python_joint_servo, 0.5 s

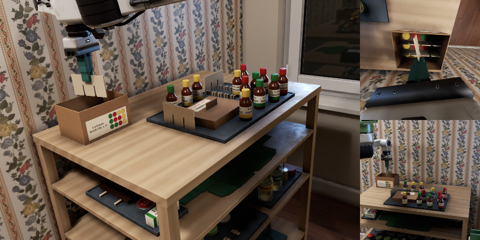R joints -47 82 85 64 -80 -91 -31, 915 122 176, 0 0 -100, -25 97 0, 2. Torso joints 448. Base. Camera 50 644 412, 64 -67 -38, -74 -66 -8
arm.servo_j([-0.821, 1.425, 1.475, 1.124, -1.399, -1.593, -0.549])
arm.gripper.move(0.002)
torso.move(0.448)
base.move(0.000, 0.000, 0.000)

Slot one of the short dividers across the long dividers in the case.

arm.servo_j([-0.817, 1.400, 1.510, 1.107, -1.393, -1.549, -0.476])
arm.gripper.move(0.000)
